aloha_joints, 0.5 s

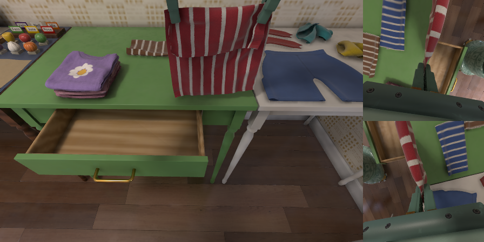R joints 137 28 -102 65 -101 112 -89, 644 -181 1061, 14 15 -98, 99 0 14, 5. L joints 134 5 -96 51 -102 111 -78, 640 14 1063, 14 -17 -98, -99 -1 -14, 3. Torso joints 171. Base. Head 0 50. Camera 223 0 1197, 64 0 -77, 0 -100 0
[2.339, 0.081, -1.679, 0.897, -1.780, 1.933, -1.361, 0.02, 2.392, 0.481, -1.777, 1.138, -1.766, 1.951, -1.554, 0.05, 0.171, 0.000, 0.000, 0.000, 0.001, 0.873]

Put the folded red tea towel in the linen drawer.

[2.368, 0.309, -1.653, 1.251, -1.766, 1.939, -1.233, 0.00, 2.403, 0.486, -1.724, 1.330, -1.746, 1.948, -1.360, 0.04, 0.171, 0.000, 0.000, 0.000, 0.001, 0.872]
